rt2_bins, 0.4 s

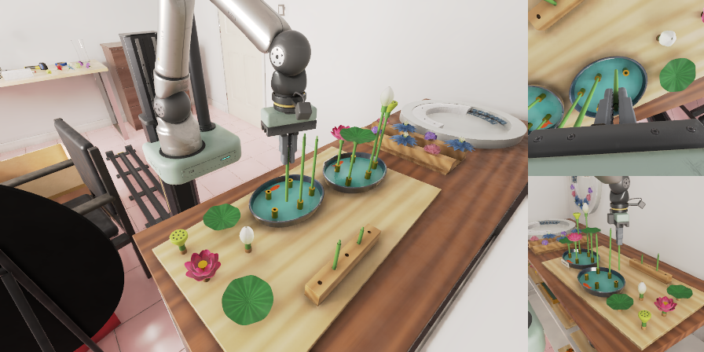R 514 79 222, 1 0 -100, -36 -93 0, 7. Camera 894 -285 532, -65 50 -56, 62 78 -3

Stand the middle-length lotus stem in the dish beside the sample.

0 110 116 109 128 128 128 255
